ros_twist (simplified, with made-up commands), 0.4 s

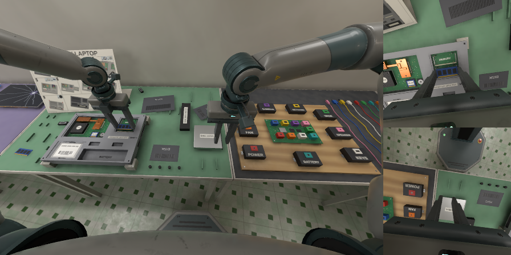R 413 -99 134, 0 0 -100, 0 100 0, 30. L 520 318 70, -1 0 -100, -1 -100 0, 66. Base. Camera 131 3 559, 62 2 -78, 3 -100 0

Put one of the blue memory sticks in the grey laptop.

right_twist: {linear: {x: 0.000, y: 0.000, z: 0.000}, angular: {x: 0.00, y: 0.00, z: 0.00}}
right_gripper: {position: 0.030}
left_twist: {linear: {x: 0.000, y: 0.004, z: -0.010}, angular: {x: 0.00, y: 0.00, z: 0.00}}
left_gripper: {position: 0.055}
cmd_vel: {linear: {x: 0.000, y: 0.000}, angular: {z: 0.000}}
